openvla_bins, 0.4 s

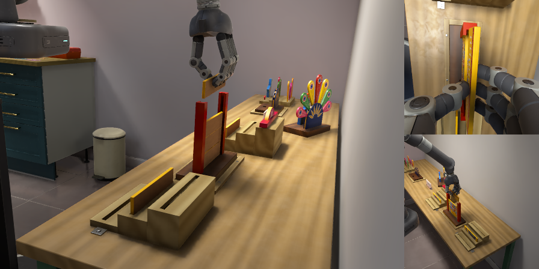R 34 -156 960, 10 95 29, 93 2 -37, 2, tips 0 -13 176, 30 12 178, 0 12 178, -30 12 178. Base. Camera 386, 6 -96 -28

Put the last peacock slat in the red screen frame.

125 142 131 127 131 124 0 128 128 128 128 128 128 128 128 128 128 128 128 128 128 128
